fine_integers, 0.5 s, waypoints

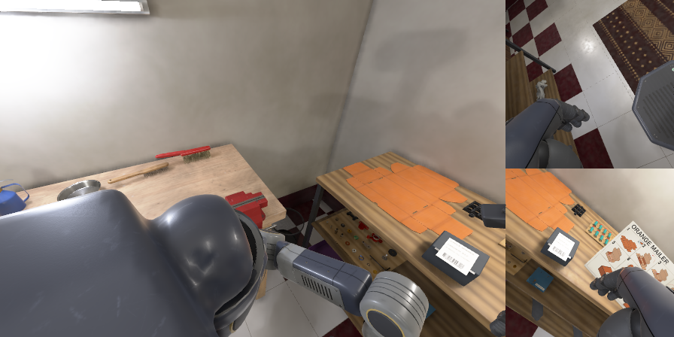R 493 11 313, 0 0 -100, 100 0 0, 96, tips 15 -12 123, 21 106 124, 4 106 125, -13 107 122, -28 104 102. L 283 62 115, -5 35 -94, -10 93 35, 96, tips 15 12 123, 21 -106 124, 4 -106 125, -13 -107 122, -28 -104 102. Base. Head 63 36. Camera 74 92 665, 37 72 -59, 89 -46 0
49290,1065,31292,22214,22196,-24,9600,1492,-1202,12307,2112,10563,12425,394,10632,12533,-1256,10667,12163,-2815,10435,10223,28308,6191,11543,1697,-30521,-5517,9600,1503,1202,12308,2110,-10567,12423,399,-10621,12530,-1255,-10689,12155,-2815,-10437,10222,0,0,0,10972,6206

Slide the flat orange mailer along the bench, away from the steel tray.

49284,1065,31334,22214,22198,-4,9600,1492,-1200,12307,2112,10562,12425,393,10631,12533,-1256,10666,12164,-2815,10434,10224,28381,7405,10865,1460,-30556,-6207,9600,1503,1202,12308,2110,-10567,12423,399,-10621,12530,-1255,-10689,12155,-2815,-10437,10222,0,0,0,10966,6204
